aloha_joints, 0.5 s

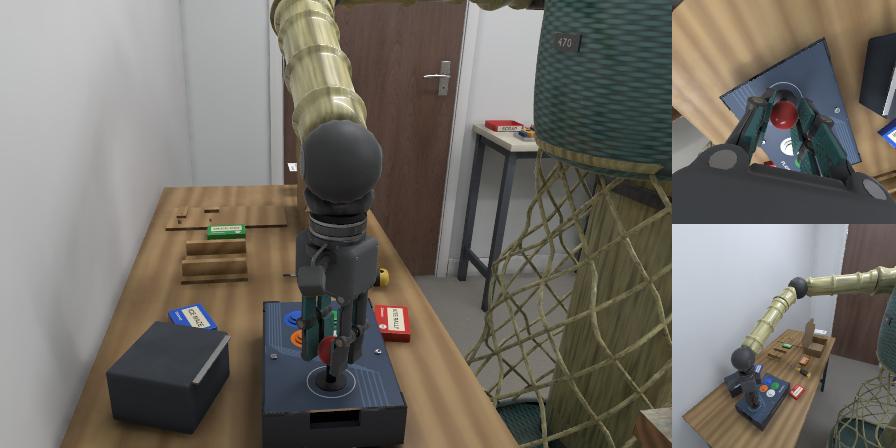R joints 89 -1 66 80 -88 -67 -132, 699 246 113, 1 -1 -100, 53 -85 1, 31. Torso joints 817. Base. Camera 894 747 495, -33 -86 -38, -94 35 3
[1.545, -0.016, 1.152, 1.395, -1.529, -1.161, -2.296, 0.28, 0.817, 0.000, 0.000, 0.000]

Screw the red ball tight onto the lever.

[1.558, -0.021, 1.138, 1.394, -1.507, -1.150, -1.286, 0.25, 0.816, 0.000, 0.000, 0.000]
